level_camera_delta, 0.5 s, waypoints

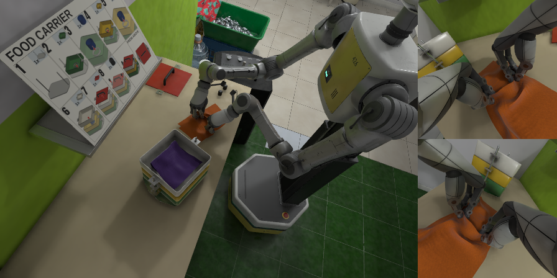R 92 980 778, 13 98 -11, -50 -3 -86, 0, tips 17 42 134, 27 52 135, 6 60 133, -11 53 131. L 147 979 713, -11 98 14, 89 3 46, 0, tips 17 -39 135, 27 -53 135, 7 -58 136, -11 -51 132. Base. Camera 1817, 11 83 54, 99 -14 0

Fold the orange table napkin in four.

R500470501500500500500t501517494i495489495m500499500r500499500 L500472500500500500499t502487496i496506498m499505498r500499500 B500500500
